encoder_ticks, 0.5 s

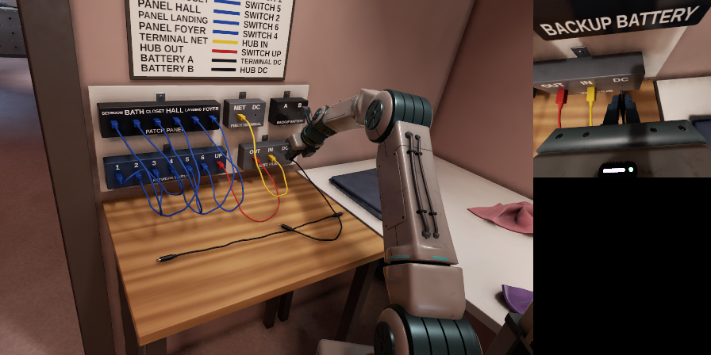R joints 86 45 10 70 20 30 -40, 252 -737 113, 38 -53 -76, -82 -57 -1, 11. Torso joints 404. Base. Camera 303 333 555, 2 -89 -45, -99 -8 11
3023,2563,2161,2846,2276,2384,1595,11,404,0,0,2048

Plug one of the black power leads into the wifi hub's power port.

3003,2588,2143,2797,2265,2409,1615,0,404,0,0,2048
